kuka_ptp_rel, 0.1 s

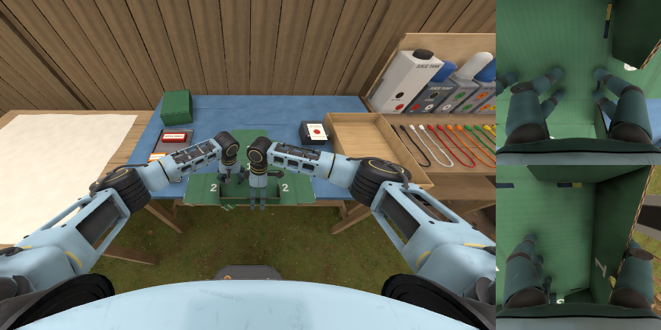R joints 62 18 -87 80 74 -85 -116, 420 -37 836, -19 0 -98, -98 2 19, 112, tips 19 -66 131, 19 65 131, -19 66 131, -19 -66 132. L joints 55 17 -75 71 58 -82 -39, 500 72 818, 0 0 -100, 1 100 0, 44, tips 19 30 131, 19 -30 131, -19 -30 131, -19 30 131. Torso joints 754. Base. Head 0 54. Camera 123 1 1445, 58 0 -81, 0 -100 0

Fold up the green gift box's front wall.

R: PTP_REL {A1 -0.18, A2 -0.38, A3 -0.10, A4 -0.66, A5 -0.14, A6 0.25, A7 -0.23}
L: GRIP(45.9)
L: SET_middle({middle_x 0.0, middle_y 1.1, middle_z -0.5})
